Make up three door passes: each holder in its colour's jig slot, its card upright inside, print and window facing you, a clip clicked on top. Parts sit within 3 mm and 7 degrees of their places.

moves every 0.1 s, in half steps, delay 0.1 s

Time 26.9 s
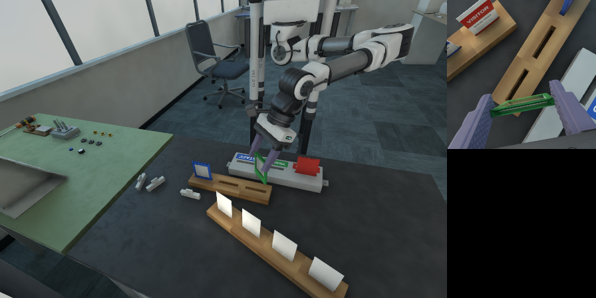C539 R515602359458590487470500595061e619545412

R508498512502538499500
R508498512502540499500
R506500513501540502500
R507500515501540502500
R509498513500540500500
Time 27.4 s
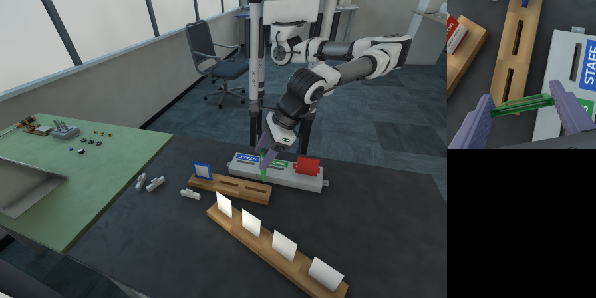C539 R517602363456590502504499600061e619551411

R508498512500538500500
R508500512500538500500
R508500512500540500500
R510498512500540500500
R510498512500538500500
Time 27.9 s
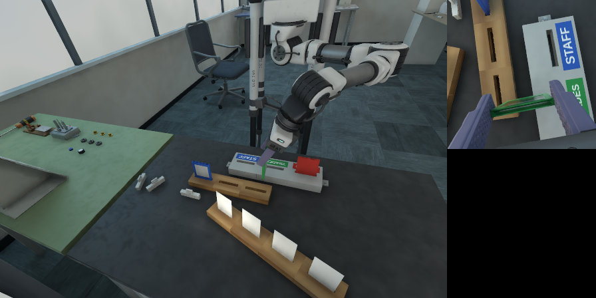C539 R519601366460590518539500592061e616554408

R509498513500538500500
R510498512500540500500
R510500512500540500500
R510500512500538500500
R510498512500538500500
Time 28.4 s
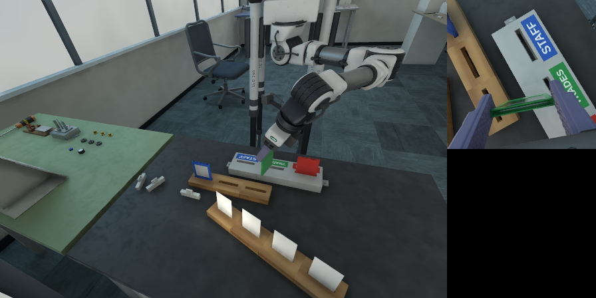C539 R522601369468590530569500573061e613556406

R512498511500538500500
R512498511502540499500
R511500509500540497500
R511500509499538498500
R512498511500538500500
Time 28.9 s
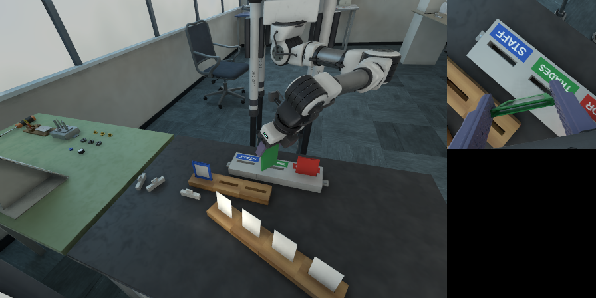C539 R525601372481590540590499544061e608556403

R512498511500540500500e486484493
R511498509500540500500e484464493
R512498508500538500500e485458495
R512498508500538500500e487456498
R512500508500538500500e483460496
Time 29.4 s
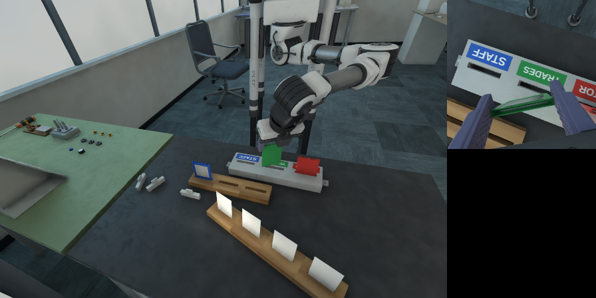C539 R528600374496590544599500510061e604548401

R512502508500540500500e482458497
R512504508500540500500e483462499
R512504508500538500500e484460500
R511508507500536500500e486472499
R510514505500530500500e490488498
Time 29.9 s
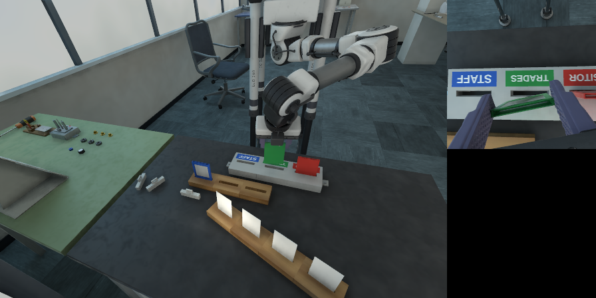C539 R531601376511590543597500475061e600539401

R507520505500520500500
R504516502500512500500
R501508502
hold
hold
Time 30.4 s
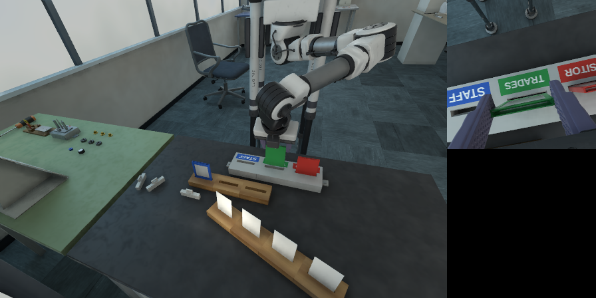C539 R532605377517590541593500462061e600539401

hold
R500504500
R501510502498500501500
R501514502
R501516502
R500522500
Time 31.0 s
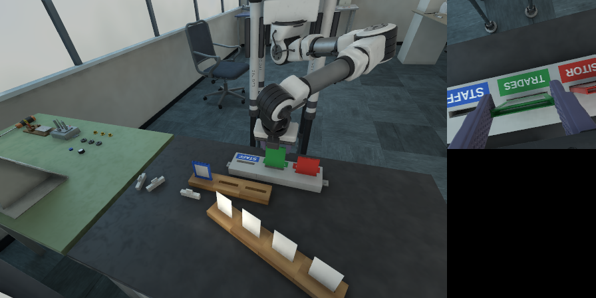C539 R533607378516590540593500462061e600541401

R499526498
R499526498
R500522500
R500514500
hold
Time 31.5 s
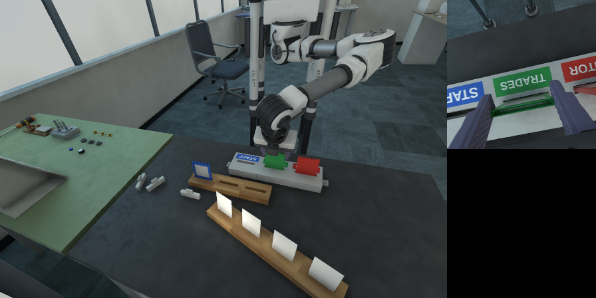C539 R532613377516590540593500462061e600544400

hold
R500502500500500500514
hold
hold
hold
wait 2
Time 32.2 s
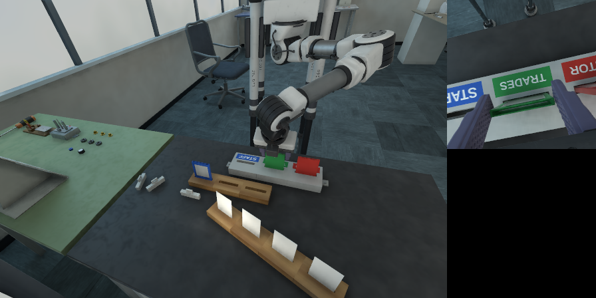C539 R532613377517590540593500462075e600544400

R500490500
R500470500
R496456501500492500500
R486454502500480500500
R476464500500470500500
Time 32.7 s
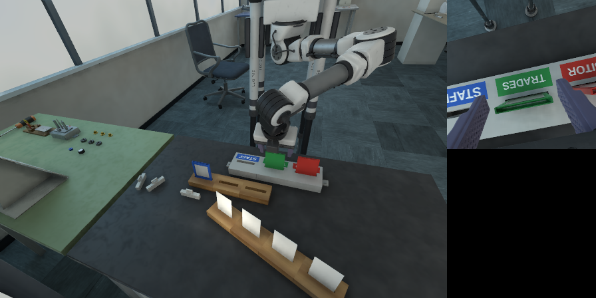C539 R532607378515590541594500466075e600540401

R472476498500464500500
R470484499500460500500
R470488499501460502500
R469492498501460502500e503492503
R469496498500462500500
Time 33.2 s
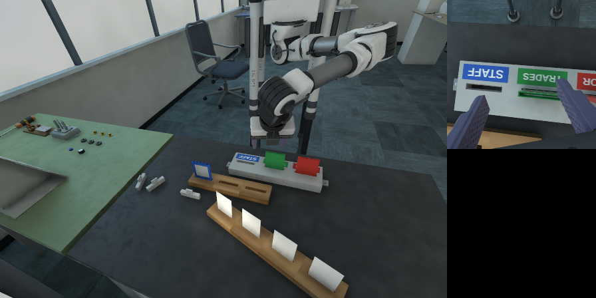C539 R524601377500590543600500498075e600539401

R469496500500462500500
R469496500498460501500
R469496498500460503500
R471498496501462502500
R471498496500462500500
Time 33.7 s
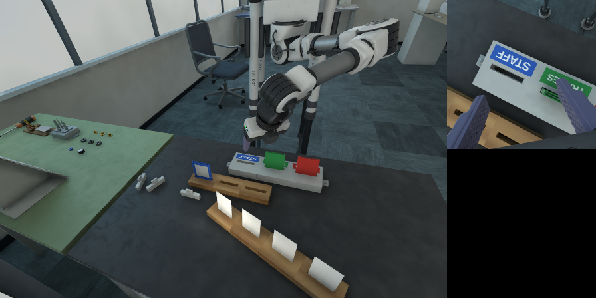C539 R516600377485590541594501533075e601537402

R471498496500460500500
R471498496500460500500
R471500496501460502500e504482507
R471498496501462502500e505480509
R471498496500462500500
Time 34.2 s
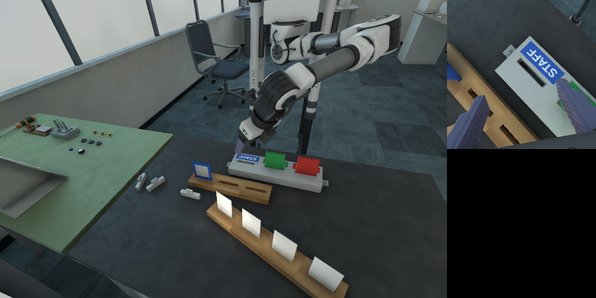C539 R508600376471590533577501564075e602534403

R471498496498460501500
R471498496498460501500
R472498495500462500500
R472498495500462500500
R472498495501460502500e501496502
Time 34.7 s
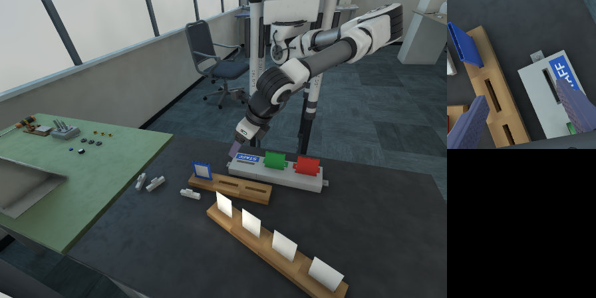C539 R501599375462590521550501587075e602528405

R474498494500460503500e501500502
R474498494498462501500e497498500
R474498494500462500500e494496500
R472498495500460500500e492498497
R474500494500460500500e492506494
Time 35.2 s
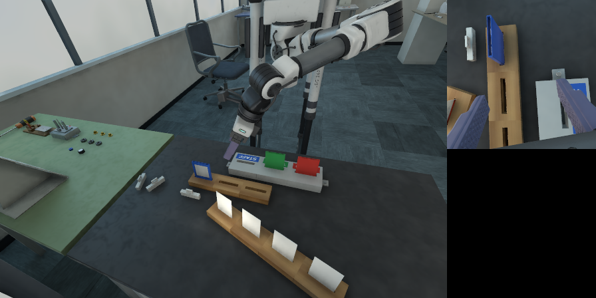C539 R494599373456589507516501599075e601528405

R474498494500460500500e494510492
R474498494501460502500e489504493
R474496494498460501500e486500493
R475498495500462500500e481496493
R475498495500462500500e478502490
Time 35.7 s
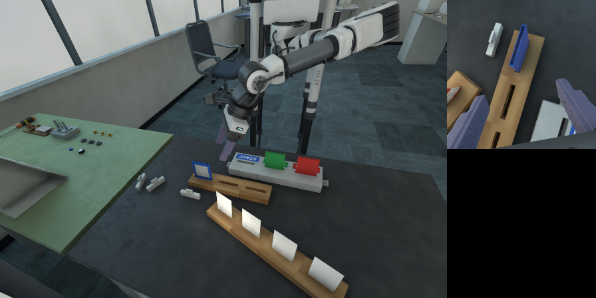C539 R487598372456589491481501598075e598529403

R476498494500460500500e475500490
R476498494500460500500e476508487
R476498494500460500500e471504488
R476500494498460501500e465494490
R476500494498460501500e463502487
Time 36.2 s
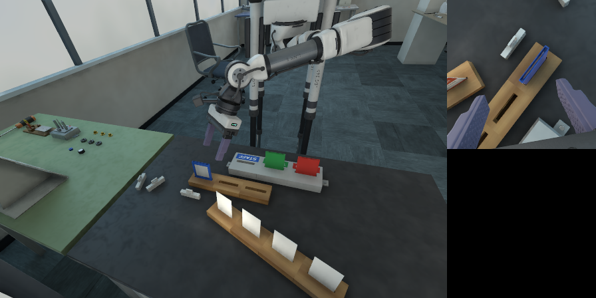C539 R480598370462589476448500585075e590529400

R478500495500460500500e463512484
R478502495500460500500
R476504497500462500500
R476504497500462500500
R478508495500462500500
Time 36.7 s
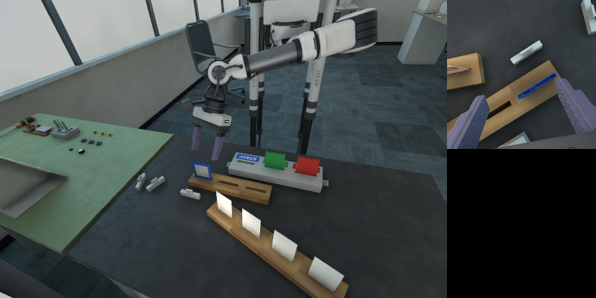C539 R474598369472589465422500562075e579529397

R480514496500462500500
R485518497498470501500
R489522499500478500500
R494520500500488500500
R497512500
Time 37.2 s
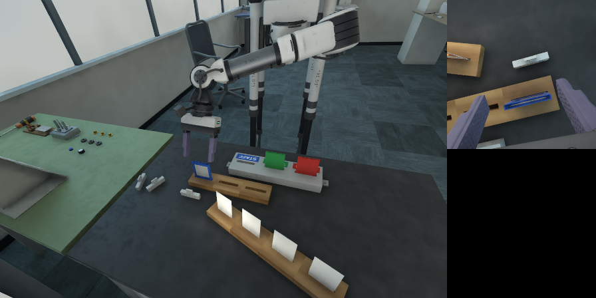C539 R470602369482589459408499539075e569530395

hold
hold
R500510500
R501524502
R501532502
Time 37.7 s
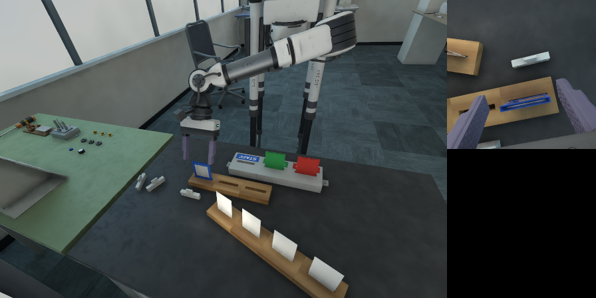C539 R470606369482589458408500538075e569531395

R500534503
R498532501
R500526500
R500516500
hold
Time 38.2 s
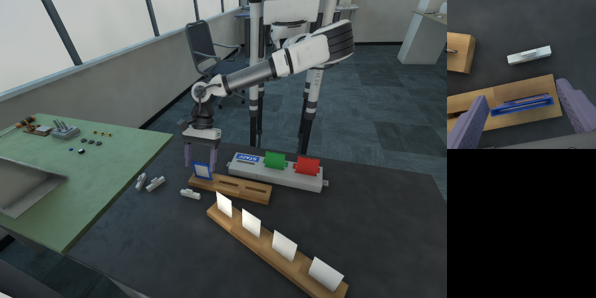C539 R470613369482589458408500538075e568535394

R500500500
hold
R500500500500500500481
R500500500
hold
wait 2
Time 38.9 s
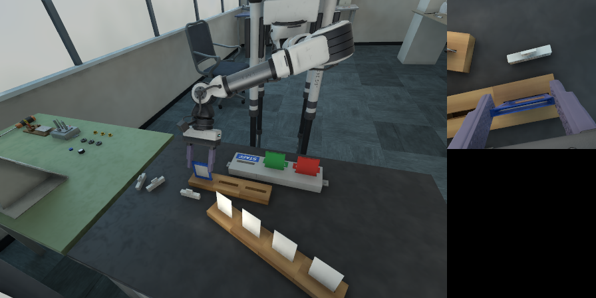C539 R470613369482589458408499538061e568535394

hold
R500496500500500500493
R500478500500500500504
R500460500500502500500
R504454502500512500500
R508460506500526500500
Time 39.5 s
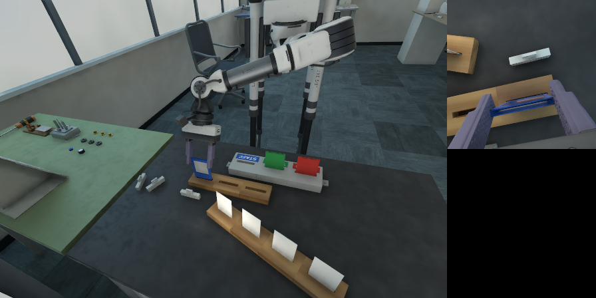C539 R470606369481589459409500541061e570532395

R511474507500534500500
R511484507500538500500
R512492508501540502500
R512494508501540502500
R514496507500538500500
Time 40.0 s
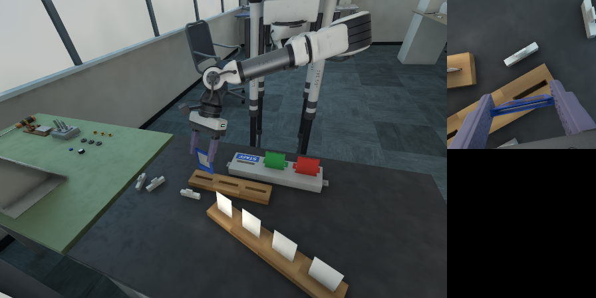C539 R473602371468589467428499569061e581532396

R512498508500538500500
R513500510500540500500
R513500510500540500500
R513498510500540500500
R513498510502538499500
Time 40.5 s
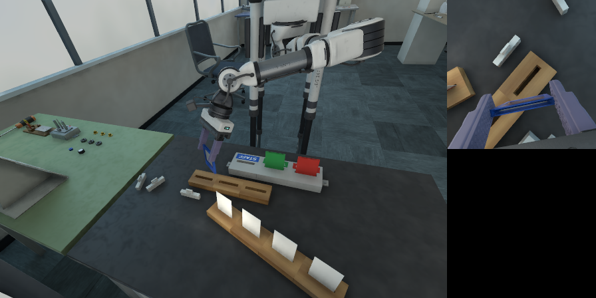C539 R477601373459589480456500590061e590536398

R515500508502538499500
R515498508500540500500
R515498511501540502500
R515500511500540500500
R515500508500540500500
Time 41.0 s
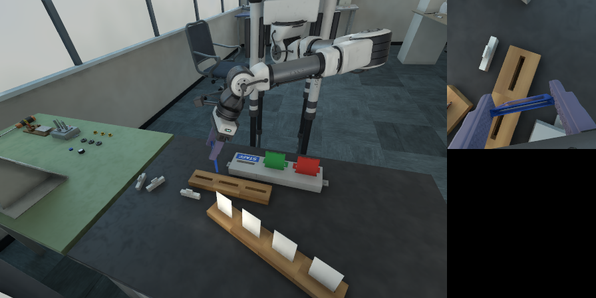C539 R481601376454589496490500600061e596543398

R515498508500540500500
R516498510500538500500
R516498510500538500500
R516500510500540500500
R518500508500540500500
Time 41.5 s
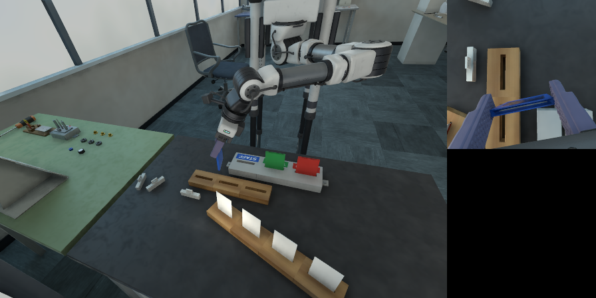C539 R485601378456589512525500597061e598550398

R518498511500540500500
R516498510500538500500
R516500510500538500500
R518500508500540500500
R519498510500540500500
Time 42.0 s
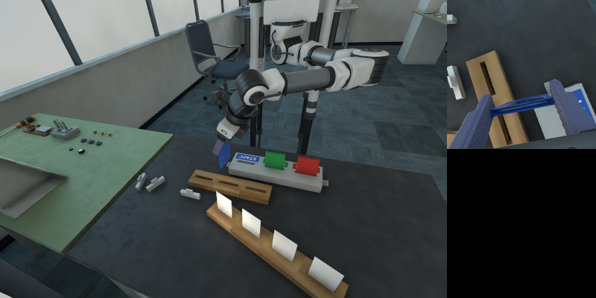C539 R489600381462589526557500582061e597554397

R518498508500540500500
R518498508500538500500
R519500507502538499500
R521498509500538497500
R519498507499540498500
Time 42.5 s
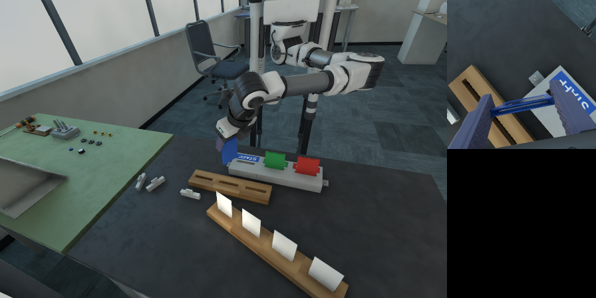C539 R494600383474589538582500557061e593556396

R519498507498540501500
R521500506500538500500
R521500506500538500500
R519498507500540500500
R519498507500540500500
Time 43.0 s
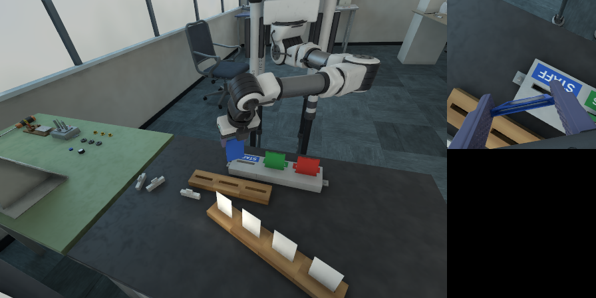C539 R500600385488589544597501524061e590556395

R521498506500538500500e486486496
R521500506500538500500e487466498
R520502504500540500500e489460499
R520504504499540498500e486460499
R520506504499538498500e490466501
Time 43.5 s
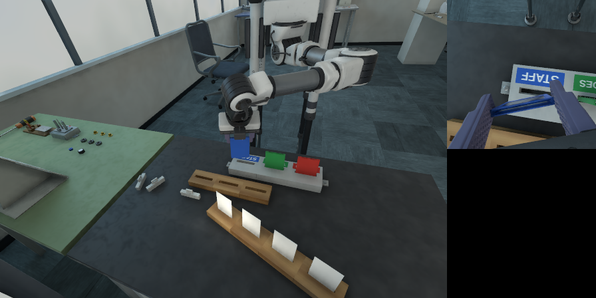C539 R505600386505589545599501489061e587549394

R520508504500536500500e490470501
R518512503500534500500e491470502
R513518502500526500500e489484499
R508520501500516500500
R506514500500508500500
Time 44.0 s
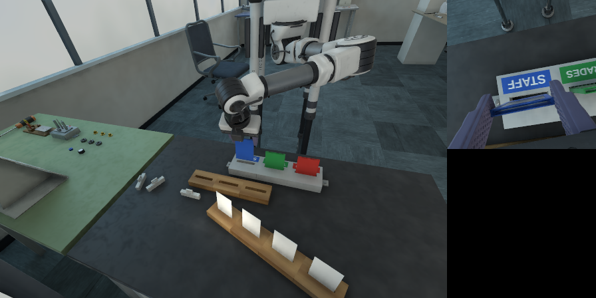C539 R509604387516589542593500464061e584544394

R503506500
hold
hold
R500506500
R500510503
R500514503
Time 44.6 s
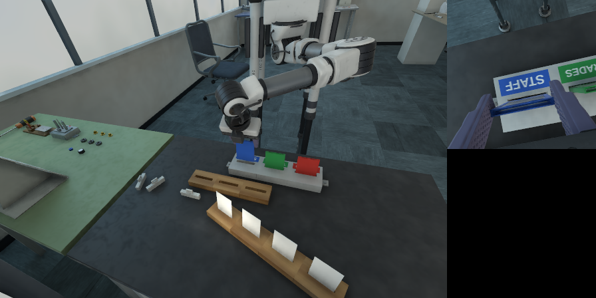C539 R509605387517589542593500462061e585545394

R500516500
R502522499
R500526500
R500526500
R500522500
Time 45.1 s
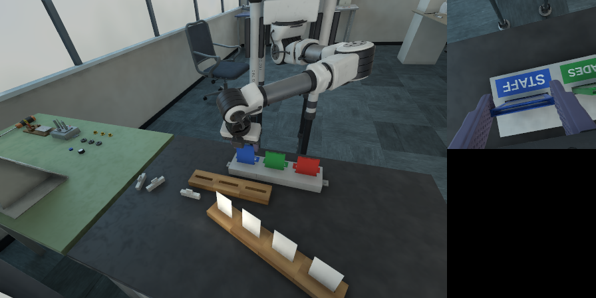C539 R509611387517589542593500462061e584549394

R500514500
hold
hold
R500504500500500500514
R500504500500500500512
hold
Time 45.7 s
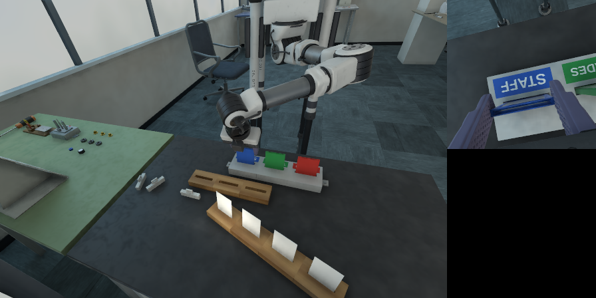C539 R509613387517589542593500462061e584549394

hold
hold
hold
R500488500
R500470500
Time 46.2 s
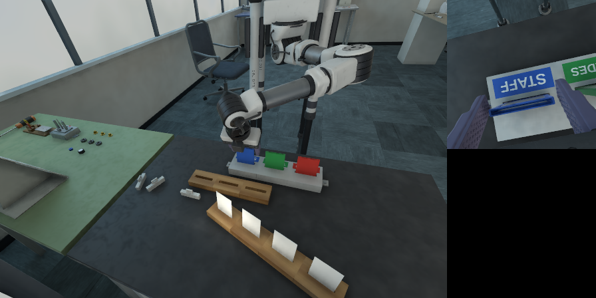C539 R509612387517589542593500462073e584549394

R502454493500494500500
R506448479500484500500
R508454467501472502500
R509468461501466502500
R510482457501462502500
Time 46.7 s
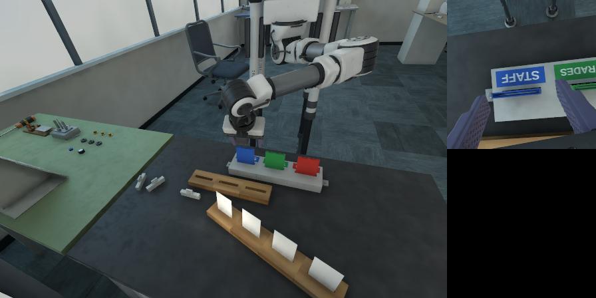C539 R511601381509589544598501479073e587544395

R510490457501462502500e519492507
R510494457501462502500
R510494457500462500500
R512498456500462500500
R511498454501462502500
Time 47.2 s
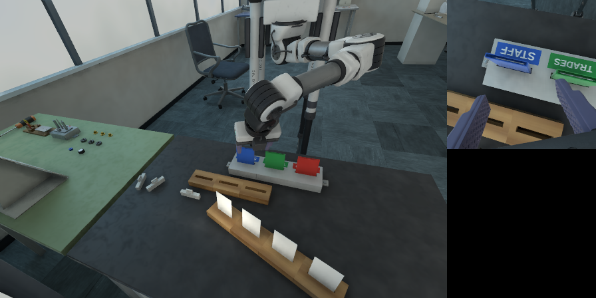C539 R513599370492589545599501514073e592544397

R511498454501460502500
R512498456501460502500
R512498456500462500500
R511498454500462500500
R511498454498462501500
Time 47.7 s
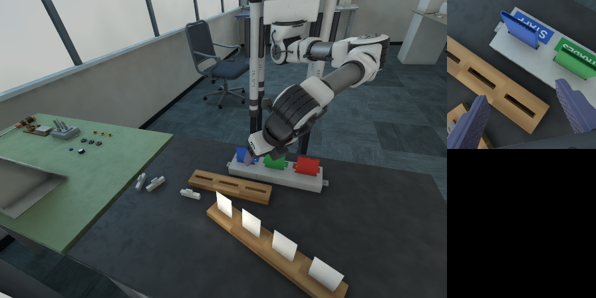C539 R516599358477588541588502547073e595545398

R511498454500462503500
R512496453501462502500
R512496453501462502500
R512498453500462500500
R512498453500462500500
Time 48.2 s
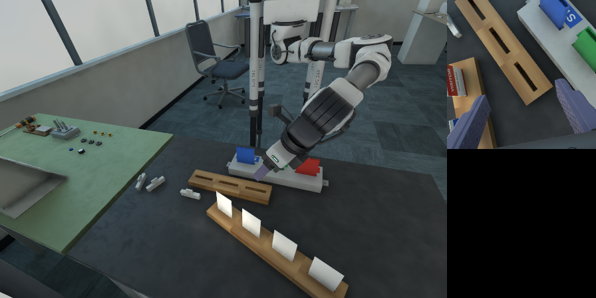C539 R519598346463588531567502574073e598545399

R512498450500462500500
R514498451500462503500e508494503
R512498453500462503500
R514496451500460500500
R514498451500460500500
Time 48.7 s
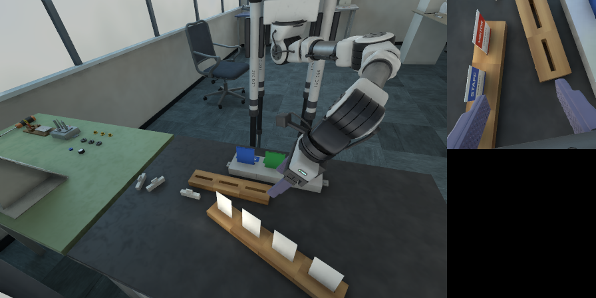C539 R523597333454587517537502593073e599544400

R514498451500462500500
R514498451500462503500
R514496451500462503500
R515498450500462500500
R515498450500462500500
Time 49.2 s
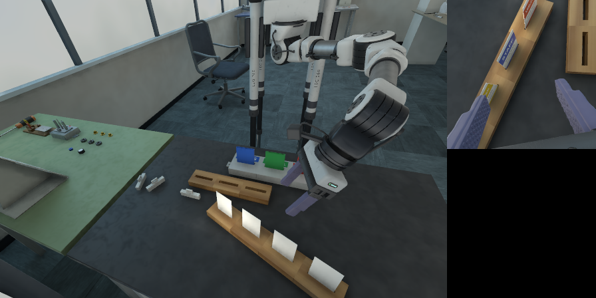C539 R526597320450587500504502600073e599543400

R515498450500462500500
R517496452501460502500
R517496452501460502500
R517498452498462501500
R517498452498462501500
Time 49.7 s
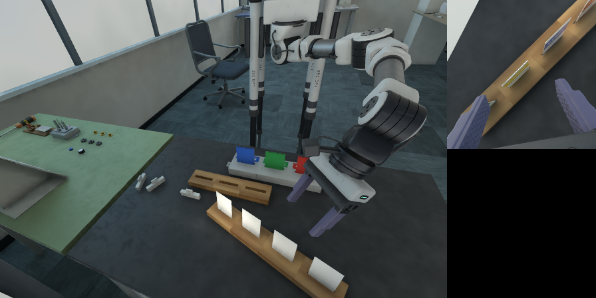C539 R531596307452586484469501595073e598542399

R517500452500462500500
R517502452500462500500
R517504452500462500500
R519508452501462502500
R518516456501464502500
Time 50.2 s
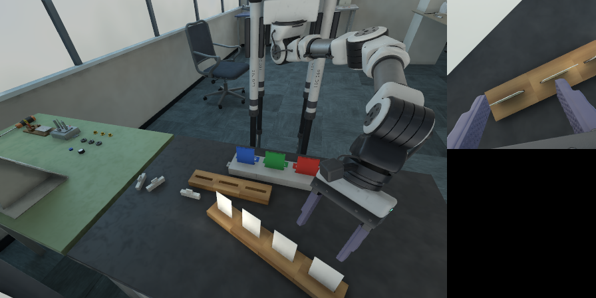C539 R535597295460586469439500579073e592541397

R514526464500470500500
R509530477499480498500
R505524488500490500500
R502512496
R500504497
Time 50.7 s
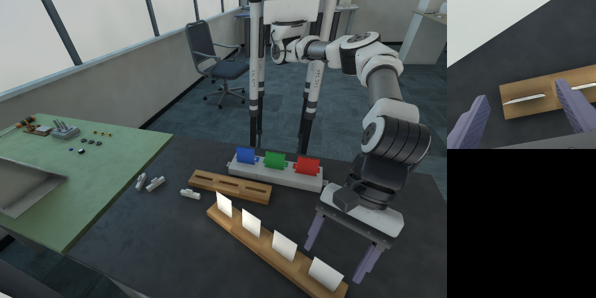C539 R537603289465586464427499568073e589544396

hold
hold
R498512501499500498500
R500526500
R499532498
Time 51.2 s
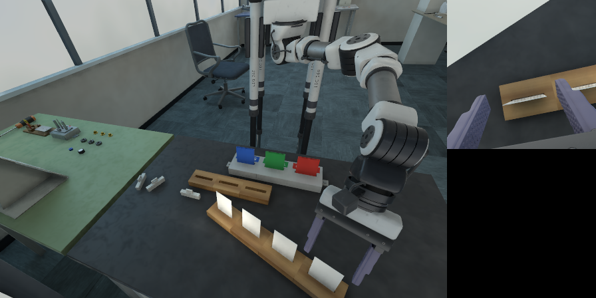C539 R537605289465586463427500568073e589545396

R500530497
R500518500
hold
hold
hold
R500500500500500500478
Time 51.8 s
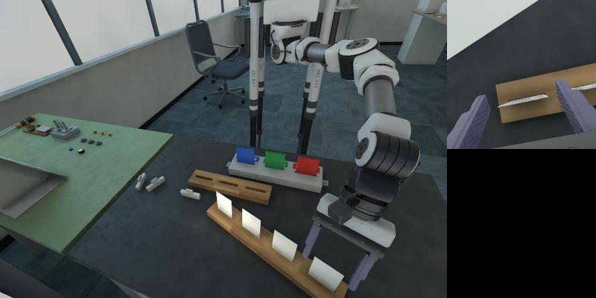C539 R537609289465586463427500568073e589547395

hold
hold
hold
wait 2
R500496500
R500478500
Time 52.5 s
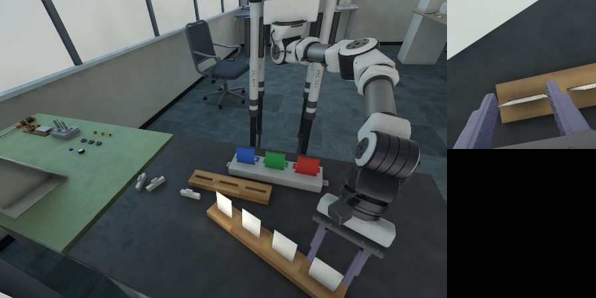C539 R537609289465586463427500568053e589547395

R501458504500500500497
R500440524500496500500e523444517
R498434549500494500500
R497440576502492499500
R495458596503488500500e561418553
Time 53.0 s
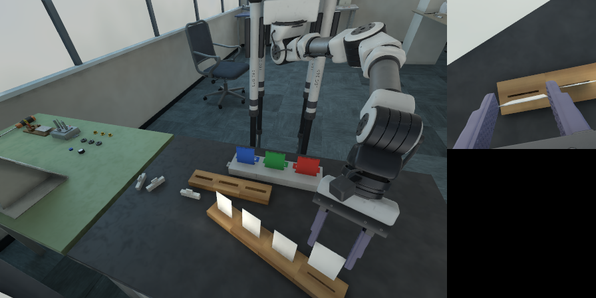C539 R537596296467586461425501566053e597532401

R492472607504486499500e565440555
R490478608504488499500e565466552
R490478608503488500500e564482548
R490478608503488500500e562496545
R490476608502486499500e558506540
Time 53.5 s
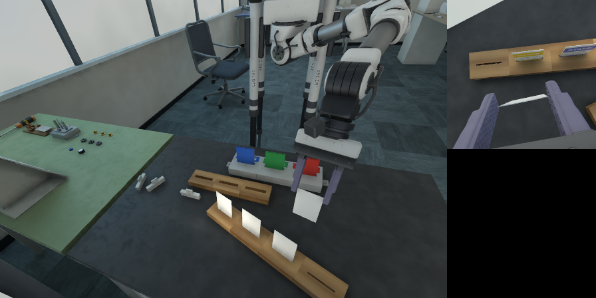C539 R535589323472587459418500557053e613522415

R490476608503486497500e553518534
R490476608504486499500e550532528
R489476607503488500500e545542522
R490476606503488500500e534528521
R490478606502486499500e524498525
